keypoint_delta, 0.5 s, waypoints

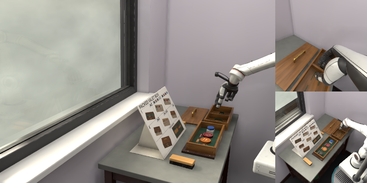R 538 578 1730, -29 96 3, 28 5 96, 32, tips 21 40 176, 33 93 178, 9 93 178, -14 57 94, -31 55 85. Base. Camera 703, 0 27 96, 100 -1 0

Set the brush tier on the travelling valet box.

R520536518504504518522498521t500500500i500500500m500500500l501500501
